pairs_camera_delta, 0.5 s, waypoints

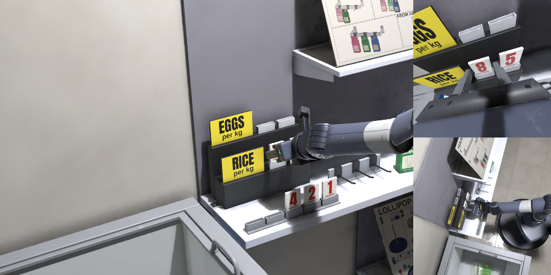R 195 39 1731, -35 14 93, 90 -24 37, 52. Base. Camera 914, -7 -90 -43

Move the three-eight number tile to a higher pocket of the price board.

position x=-6 y=+2 z=+18 rotation rx=+0.4 ry=+0.6 rz=-0.2 | base forward=+0 left=+0 turn_left=+0.0
